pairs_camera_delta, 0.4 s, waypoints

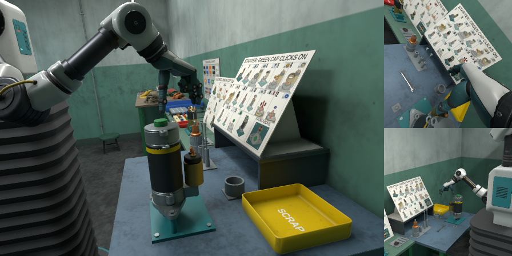R -31 -63 619, 13 96 25, 76 -26 59, 96, tips 15 -9 124, 24 102 125, 6 102 125, -10 41 66, -21 39 59. Base. Camera 361, -7 -96 -25

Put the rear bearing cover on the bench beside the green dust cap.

position x=-40 y=+29 z=-96 rotation rx=+0.1 ry=+2.1 rz=+3.6 grip=-1 thumb thumb_x=+0 thumb_y=+0 thumb_z=+0 index index_x=+0 index_y=+0 index_z=+0 middle middle_x=+0 middle_y=+0 middle_z=+0 ring ring_x=+0 ring_y=+0 ring_z=+0 little little_x=+0 little_y=+0 little_z=+0 | base forward=+0 left=+0 turn_left=+0.0
